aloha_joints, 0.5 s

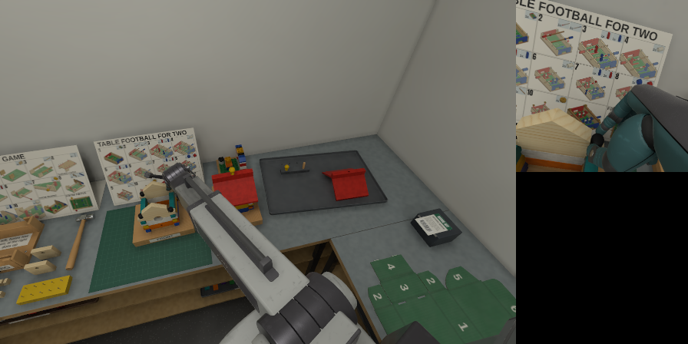R joints -3 80 88 -10 -38 51, 754 46 160, 23 34 -91, 82 -57 0, 0, tips 16 33 122, 16 62 122, 7 34 77, -8 29 70, -17 31 62. Torso joints 713. Base. Head -36 46. Camera 19 124 912, 56 -40 -72, -58 -81 0
[-0.053, 1.404, 0.088, -0.176, -0.668, 0.898, 0.00, 0.016, 0.033, 0.122, 0.016, 0.062, 0.122, 0.007, 0.034, 0.077, -0.008, 0.029, 0.070, -0.017, 0.031, 0.062, 0.713, 0.000, 0.000, 0.000, -0.622, 0.808]

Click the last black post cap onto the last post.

[-0.053, 1.394, 0.089, -0.178, -0.658, 0.901, 0.00, 0.016, 0.039, 0.120, 0.016, 0.057, 0.121, 0.007, 0.034, 0.078, -0.008, 0.029, 0.069, -0.016, 0.031, 0.063, 0.713, 0.000, 0.000, 0.000, -0.620, 0.809]
